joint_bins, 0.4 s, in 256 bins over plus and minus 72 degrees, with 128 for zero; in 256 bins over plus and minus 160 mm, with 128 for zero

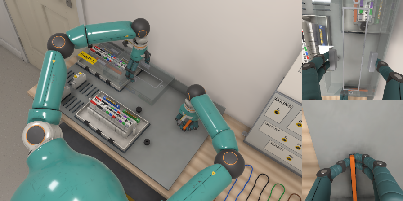R joints 124 44 -85 79 102 -85 -33, 575 -50 38, 0 1 -100, -7 100 1, 8, tips 0 -13 146, 12 12 148, -12 12 147. L joints 144 67 -104 77 -63 92 40, 589 242 170, 0 0 -100, 100 7 0, 103, tips 0 61 146, 12 -59 147, -12 -59 147. Torso joints 352. Base. Camera -75 -328 1126, 48 35 -80, 65 -76 6

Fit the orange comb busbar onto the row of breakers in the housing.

129 128 128 128 128 127 128 0 128 155 109 128 106 114 128 108 116 128 128 128 128 128 128 128 179 128 128 128 128 128 128 128 128 128 128 128 128 128
